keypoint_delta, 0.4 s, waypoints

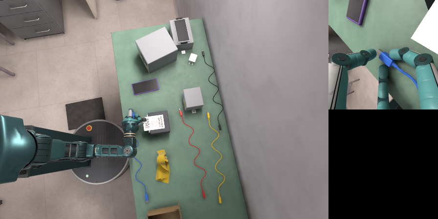R -187 1232 218, -2 70 71, 3 71 -70, 28, tips 0 -23 152, 19 11 152, -19 11 152. Base. Camera 1253, 0 98 19, 100 0 0

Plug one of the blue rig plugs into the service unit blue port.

R500506500500497503500503496t500540474i455473459m545474459 B500500500
